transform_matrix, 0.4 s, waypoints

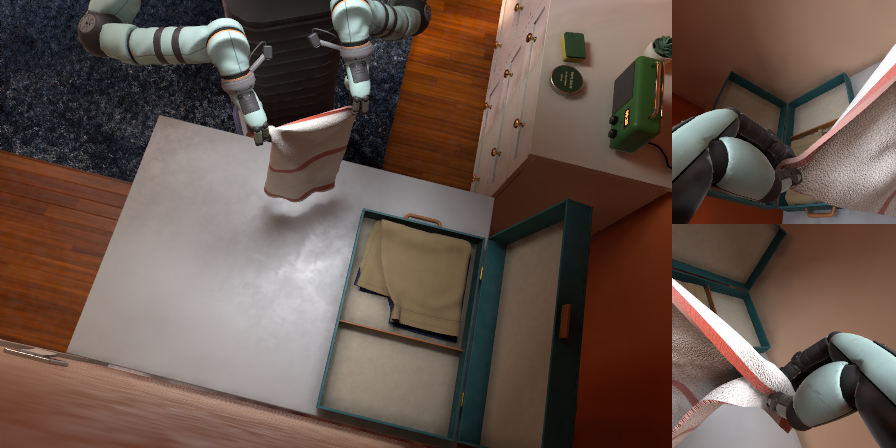R 501 -160 461, 9 2 -100, 99 13 9, 0, tips 13 38 101, 18 49 105, 3 46 104. L 483 54 462, 9 1 -100, -99 -5 -9, 0, tips 13 -38 103, 18 -47 106, 3 -44 104. Base. Camera 1045 -209 1495, -29 14 -95, 26 96 7
right matrix: -0.127 0.988 0.088 0.501 0.992 0.126 0.016 -0.160 0.005 0.089 -0.996 0.461; gripper: 0.000; thumb: 0.013 0.038 0.101; index: 0.018 0.049 0.105; middle: 0.003 0.046 0.104
left matrix: 0.053 -0.995 0.087 0.483 -0.999 -0.053 0.008 0.054 -0.004 -0.088 -0.996 0.462; gripper: 0.000; thumb: 0.013 -0.038 0.103; index: 0.018 -0.047 0.106; middle: 0.003 -0.044 0.104
base: 0.000 0.000 0.000

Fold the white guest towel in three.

right matrix: -0.127 0.988 0.088 0.501 0.992 0.126 0.017 -0.160 0.005 0.089 -0.996 0.462; thumb: 0.017 0.060 0.089; index: 0.017 0.028 0.095; middle: 0.004 0.038 0.100
left matrix: 0.052 -0.995 0.088 0.483 -0.999 -0.052 0.008 0.054 -0.003 -0.088 -0.996 0.462; thumb: 0.017 -0.062 0.088; index: 0.016 -0.026 0.095; middle: 0.004 -0.037 0.100
base: 0.000 0.000 0.001
